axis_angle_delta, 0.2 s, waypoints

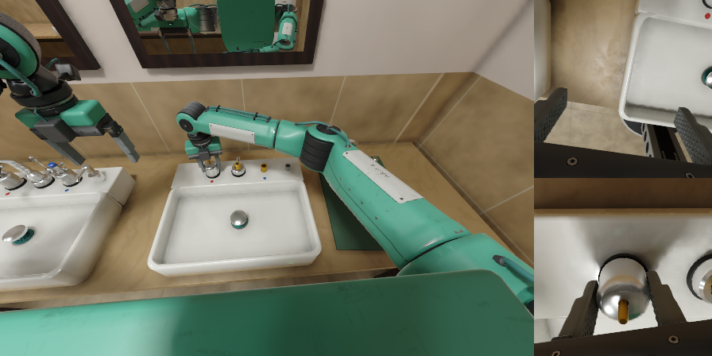R 607 172 133, 0 0 -100, 18 -98 0, 47. L 446 333 351, 0 0 -100, 0 -100 0, 110. Base. Camera 132 -3 629, 63 -5 -77, -8 -100 0

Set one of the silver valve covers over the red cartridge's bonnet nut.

right position: 0.0 0.0 0.0; rotation: 0.11 -0.36 0.93 0.5; gripper: 6.8
left position: 0.0 0.0 0.0; rotation: -0.93 -0.15 0.32 0.2
base: 0.0 0.0 0.0
